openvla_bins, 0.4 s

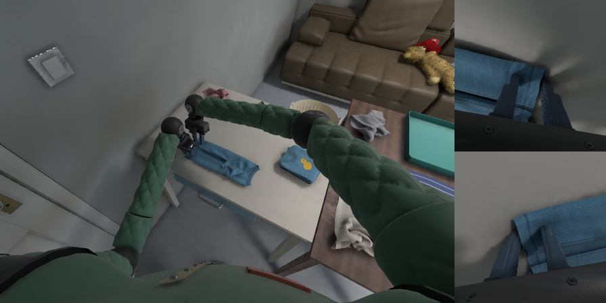R -145 -53 1015, -2 73 68, 88 34 -34, 29. L -186 8 970, 15 49 86, -87 -35 35, 29. Base. Head 6 53. Camera 1562, 0 -59 -81

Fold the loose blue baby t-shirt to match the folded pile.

131 130 127 128 128 128 38 131 129 127 129 127 129 31 128 128 128 128 128
